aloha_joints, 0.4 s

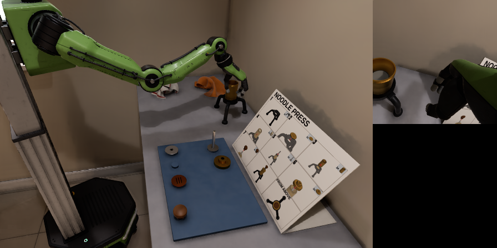R joints 52 21 61 -86 29, 681 -391 198, -4 9 -100, 75 -66 -9, 29, tips 15 27 123, 21 69 125, 4 73 125, -12 73 122. Torso joints 774. Base. Camera -15 -1077 701, 45 68 -58, 84 -55 0
[0.915, 0.368, 1.073, -1.506, 0.497, 0.30, 0.015, 0.027, 0.123, 0.021, 0.069, 0.125, 0.004, 0.073, 0.125, -0.012, 0.073, 0.122, 0.774, 0.000, 0.000, 0.000]

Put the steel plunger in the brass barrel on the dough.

[0.730, 0.498, 1.321, -1.686, 0.759, 0.37, 0.015, 0.022, 0.125, 0.021, 0.072, 0.125, 0.004, 0.072, 0.126, -0.012, 0.073, 0.122, 0.774, 0.000, 0.000, 0.000]
